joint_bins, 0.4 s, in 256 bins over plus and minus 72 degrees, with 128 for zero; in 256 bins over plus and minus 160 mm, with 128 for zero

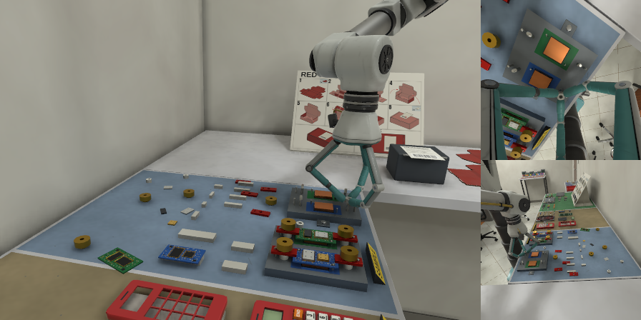R joints 40 82 -80 132 -122 66 56, 226 -298 12, 0 1 -100, -100 0 0, 10, tips 0 -12 167, 10 6 167, -10 6 167. Torso joints 492. Base. Camera 308 315 298, 21 -93 -30, -97 -22 2

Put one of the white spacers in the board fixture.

126 126 127 125 125 126 129 0 128 128 128 128 128 128 128 128 128 128 128 128 128
